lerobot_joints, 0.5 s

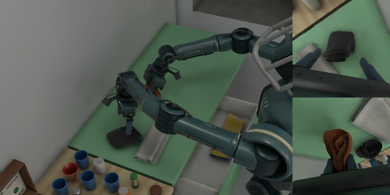R joints 88 13 -92 56 -86 57 -9, 654 -9 875, 32 38 -87, -77 63 -1, 24. L joints 99 10 -118 44 105 -78 83, 644 162 876, 10 14 -98, 78 -63 -1, 110. Torso joints 314. Base. Camera -207 1096 2174, 45 -58 -68, -83 -55 -8
{"right_j1.pos": 87.7, "right_j2.pos": 12.9, "right_j3.pos": -92.5, "right_j4.pos": 56.2, "right_j5.pos": -86.4, "right_j6.pos": 56.9, "right_j7.pos": -8.6, "right_grip.pos": 22, "left_j1.pos": 99.2, "left_j2.pos": 9.7, "left_j3.pos": -117.6, "left_j4.pos": 44.1, "left_j5.pos": 105.2, "left_j6.pos": -78.1, "left_j7.pos": 82.8, "left_grip.pos": 100, "t1.pos": 314.0, "forward.pos": 0.0, "left.pos": 0.0, "turn_left.pos": 0.0}

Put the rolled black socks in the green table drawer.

{"right_j1.pos": 87.7, "right_j2.pos": 12.9, "right_j3.pos": -92.5, "right_j4.pos": 56.2, "right_j5.pos": -86.4, "right_j6.pos": 56.9, "right_j7.pos": -8.6, "right_grip.pos": 20, "left_j1.pos": 95.3, "left_j2.pos": 9.2, "left_j3.pos": -117.4, "left_j4.pos": 41.7, "left_j5.pos": 103.6, "left_j6.pos": -75.7, "left_j7.pos": 81.9, "left_grip.pos": 100, "t1.pos": 314.0, "forward.pos": 0.1, "left.pos": -0.1, "turn_left.pos": 0.0}
